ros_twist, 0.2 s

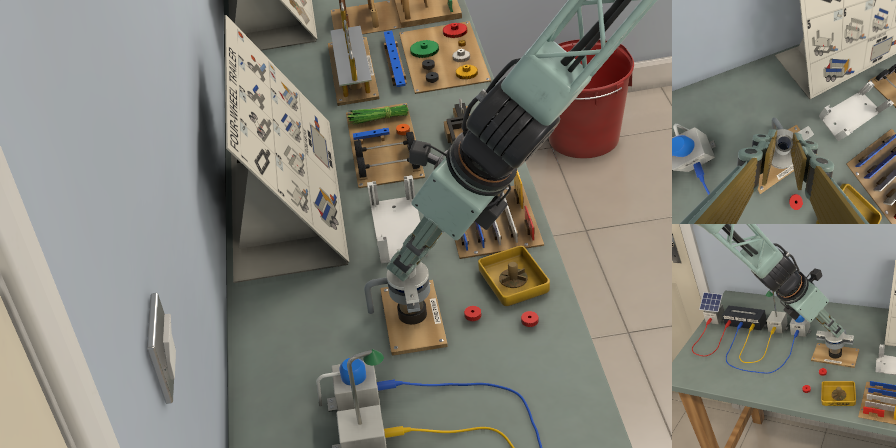R 1000 -254 126, 42 -33 -85, -62 -78 0, 24. Camera 1065 984 1196, 2 -78 -62, -99 8 -14

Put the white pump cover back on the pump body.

twist: {linear: {x: 0.001, y: -0.001, z: -0.045}, angular: {x: 0.00, y: 0.00, z: 0.00}}
gripper: {position: 0.000}
